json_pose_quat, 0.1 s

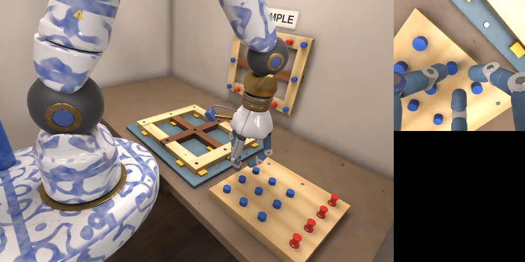R 374 -149 926, 1 4 -100, 97 23 2, 26, tips 0 -23 145, 17 10 145, -18 10 145. Base. Camera -27 -411 1276, 59 63 -51, 75 -65 6
{"arm": {"position": [0.374, -0.149, 0.926], "rotation": [0.009, -0.622, -0.783, -0.017], "gripper": 0.026, "thumb": [0.000, -0.023, 0.145], "index": [0.017, 0.010, 0.145], "middle": [-0.018, 0.010, 0.145]}, "base": [0.000, 0.000, 0.000]}

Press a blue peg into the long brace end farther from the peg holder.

{"arm": {"position": [0.373, -0.151, 0.924], "rotation": [0.006, -0.679, -0.735, -0.004], "gripper": 0.036, "thumb": [0.000, -0.026, 0.146], "index": [0.022, 0.013, 0.146], "middle": [-0.023, 0.013, 0.146]}}
